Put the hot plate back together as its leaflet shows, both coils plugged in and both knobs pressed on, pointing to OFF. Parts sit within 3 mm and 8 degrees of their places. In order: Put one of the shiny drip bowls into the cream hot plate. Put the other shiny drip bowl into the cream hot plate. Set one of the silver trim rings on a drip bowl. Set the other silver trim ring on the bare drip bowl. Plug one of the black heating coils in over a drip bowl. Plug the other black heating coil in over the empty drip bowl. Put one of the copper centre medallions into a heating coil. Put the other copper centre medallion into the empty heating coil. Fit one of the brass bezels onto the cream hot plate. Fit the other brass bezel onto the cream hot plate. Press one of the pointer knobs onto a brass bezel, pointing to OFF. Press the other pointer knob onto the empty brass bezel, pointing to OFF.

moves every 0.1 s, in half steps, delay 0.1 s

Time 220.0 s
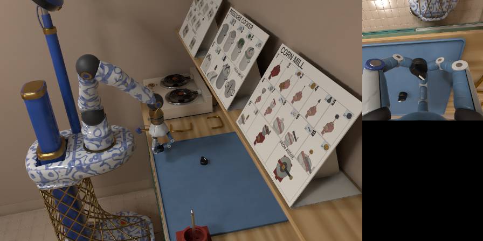C531 R456745597500600499542501591026t500471633i513510632m486510632e400628576

R493488614503520501500e528486556
R493490614503520501500e532490554
R494488615503520501500e532494551
R494486615501518502500e532498551
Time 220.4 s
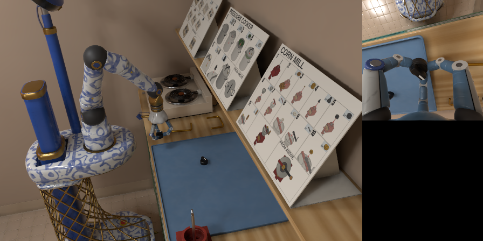C531 R455743621500600499554501584026t500471633i513510632m486510632e406624588

R494486615501518502500e534502550
R494486615503520501500e537504547
R494484615502520499500e540508548
R494486615502520499500
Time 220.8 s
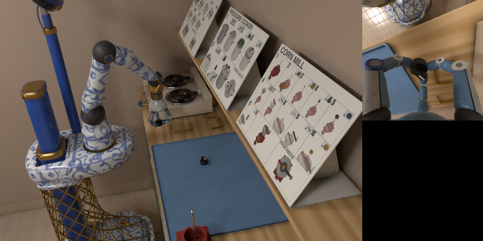C531 R454740645500600499565501576026t500471633i513510632m486510632e412624599

R494488615503518501500
R493488614503518501500
R493486614500518500500i469479459m531478459
R493484614500520500500e540526562
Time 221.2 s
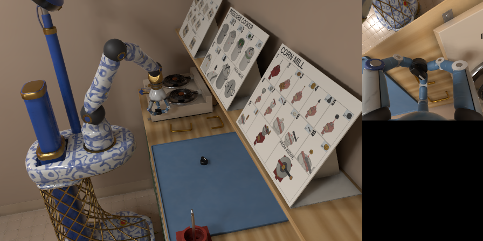C531 R452736672500600499576501565026t500471633i513510632m486510632e423628614

R494484613502520499500e537528562
R494488608503516501500
R494490601502512499500
R495496578502508499500
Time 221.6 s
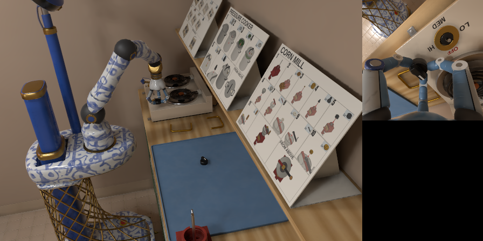C531 R451734692500600499583501556026t500470633i513510632m486510632e429633625

R497498556
R497500528
hold
hold
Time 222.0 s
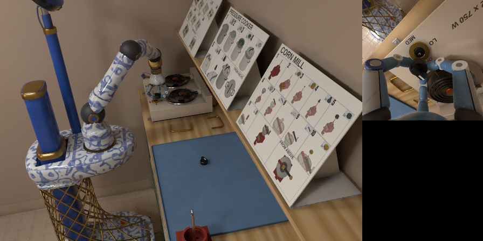C531 R451733705500600499585500553026t500470633i513510632m486510632e432637634

hold
hold
R487502506502498499500
R476506511501496497500
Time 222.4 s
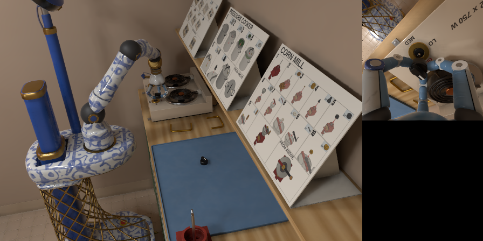C531 R451733705500600500585500553026t500470633i513510632m486510632e432637634

R478510510
R489514505
R498516501
R500514500
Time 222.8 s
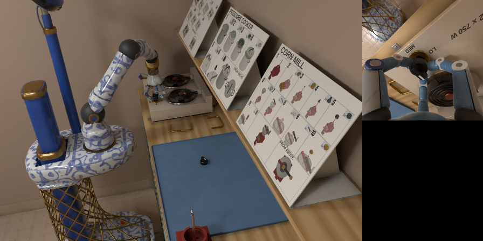C531 R447735707501600500584499554026t500470633i513510632m486510632e431637636

R500514500
hold
R500514500i469480460m532480460
hold
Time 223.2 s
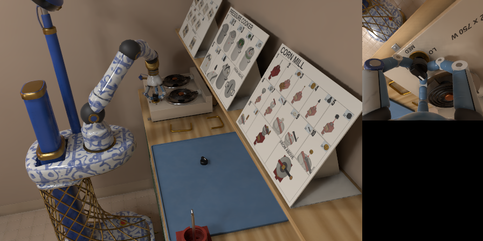C531 R447736707501600500584499554026t500470632i513510632m486510632e431637636

hold
R506508498
R511502495
R514498493
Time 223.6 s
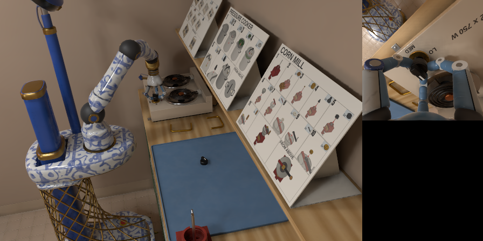C531 R447736707501600500584499554026t500471632i513510632m486510632e431637636

R516492492
R514486493
R511486495
R507490495
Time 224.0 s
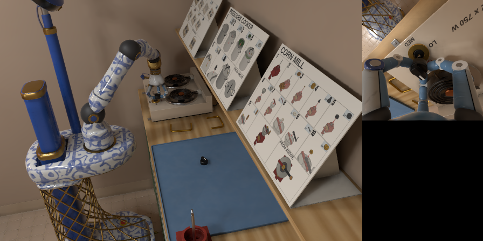C531 R450734705501600500584499554026t500471632i513510632m486510632e431637634

R503496498
hold
hold
R487500506
R476502511502502499500e499500506
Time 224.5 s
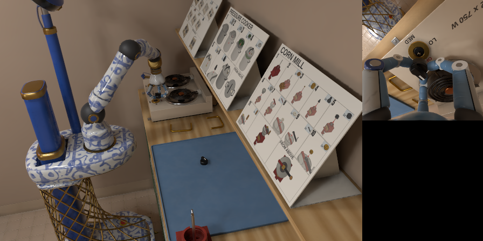C531 R451733705501600500584499554026t500471632i513510632m486510632e431637634

R476506511
R486508505
hold
hold
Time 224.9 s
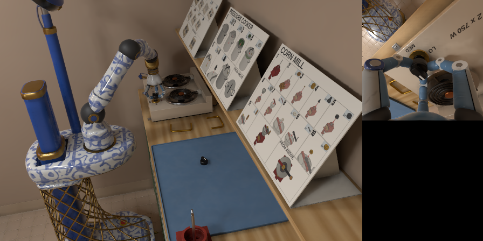C531 R447734707502600501584498554026t500471632i513510632m486510632e431637635

R500500500
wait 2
R498504501
R498508501
R498512501
R500514500
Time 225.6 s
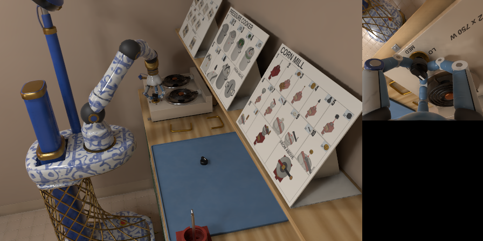C531 R447735707502600501584498554026t500471632i513510632m486510632e431637635

hold
hold
hold
R500506500
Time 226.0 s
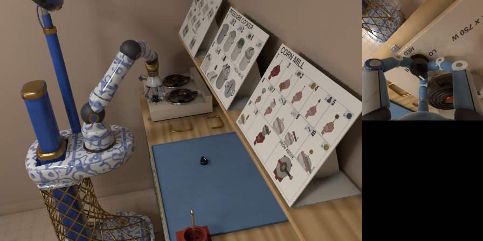C531 R447737707502600501584498554026t500471632i513510632m486510632e431638636

R500512500
R500516500
R500516500
R500522500
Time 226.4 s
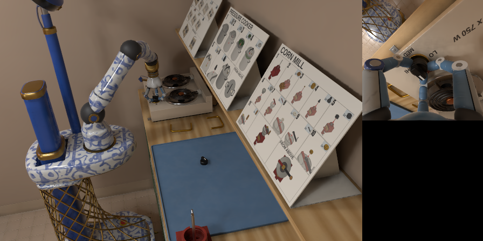C531 R447739707502600501584498554026t500471632i513510632m486511632e432638636

R499526498
R502532499
R502536499
R501536497i468480462m532479463
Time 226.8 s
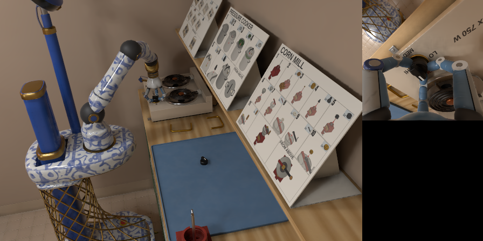C531 R447739707502600501584497554027t500470631i514510631m486510631e432638637

R499536498
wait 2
R499524498
R499514498
R499504498
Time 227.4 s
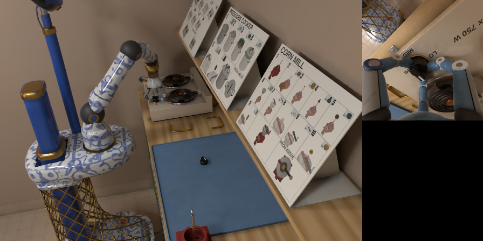C531 R447739707502600501584498554026t500470631i513509631m486510631e432638637

R499496498
R499494498
Ri469480460m531480461
hold
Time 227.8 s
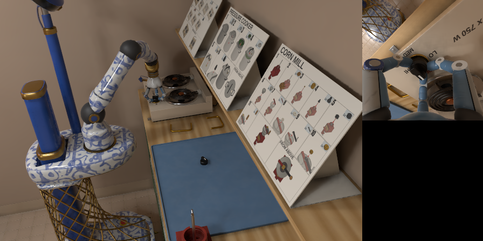C531 R447739707502600501584498554026t500470632i513509632m486510632e431638636

hold
R499498498
Rt500524487i473483471m527483472
R499500498t500509496i489493492m511493492
Rt500500501i500500501m500500501
Rt500499502i501500500m499500500
Ri502501500m498501500
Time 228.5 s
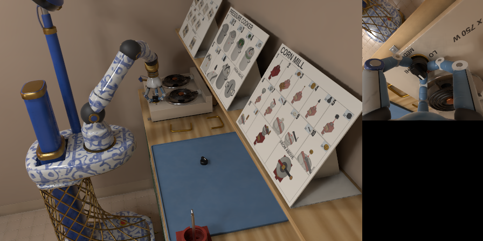C531 R447738707502600501584498554027t500469633i514510633m486511633e431638636

Rt500499503i502501499m498501499
Rt500495507i506503500m494503500
Rt500492507i512505500m488505500
Rt500492505i511505500
Rt500493502
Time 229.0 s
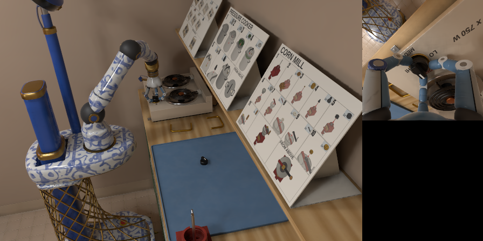C531 R446738707502600501585498553037t500469637i520513633m480514633e431638636

Rt500494500i503501500m497501500
Rt500494501m499500500
Rt500493501
R495504496
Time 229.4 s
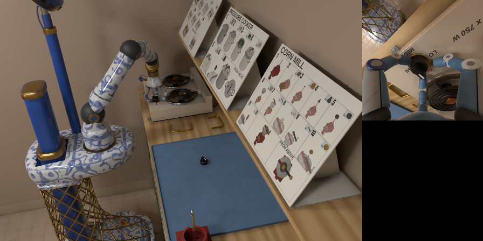C531 R447738707501600501585499553049t500465636i527516633m473516633e432638636

R492504491t500494502
Rt500501502
hold
R500500500t500505499
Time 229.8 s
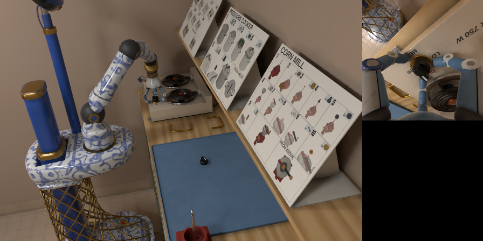C531 R445738706502600501584498554053t500460638i527516633m473516633e431637636

Rt500504498
Rt500503497
R500492500t500503497
R500482500t500503496
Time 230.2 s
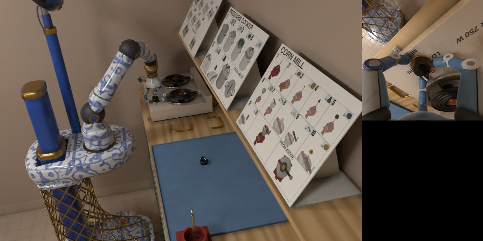C531 R445739706502600501584498554049t500465637i527516633m473516633e431637636

R500470500t500503497
R499462498t500500499i502501501m499500501
R505462489
R511466478500502500500t500499501
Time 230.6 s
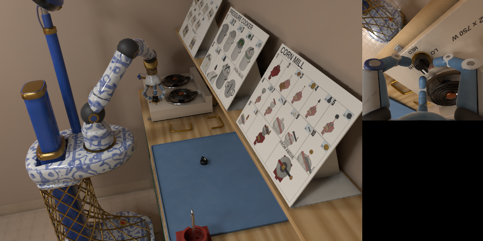C531 R445732706502600501584498554048t500467633i528516633m472516633e428634633

R523474455498510501500e490484461
R533482434498518501500
R540496417500528500500
R543506410500534500500
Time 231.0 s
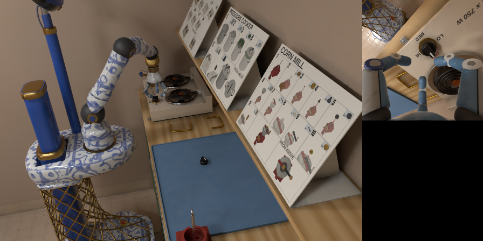C531 R450727697501600500588498548050t500467634i529517634m472516634e426631627

R544512408498538501500
R544516408498538501500
R545520409500538500500
R545522409500538500500e494496466
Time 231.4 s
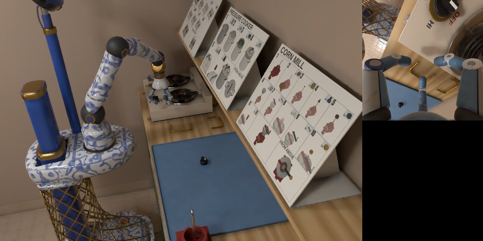C531 R458730678501600500597499524050t500467634i529517634m472516634e421627618

R545520409498538501500e498498465
R544520408498538501500e499500470
R542518409499538498500e498500472
R542516409499536498500
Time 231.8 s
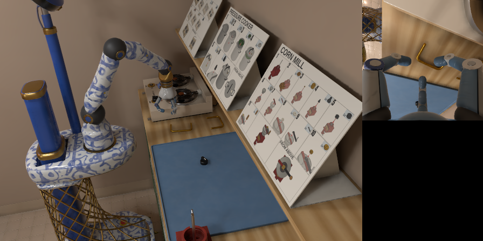C531 R467734659501600500600499496050t500467634i529517634m472516634e420626611

R545514409500536500500
R546512408498538501500
R545512409498538501500
R545512409499538498500
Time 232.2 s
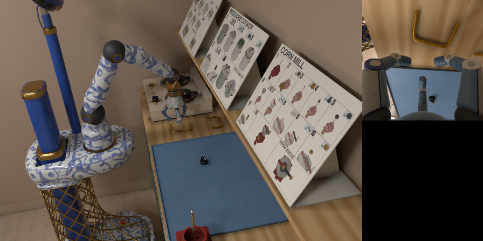C531 R476737640500600500595500470050t500467634i529517634m472516634e420627605

R544514408499538498500
R544516408500536500500
R544516408500536500500
R542516409498538501500e522522465
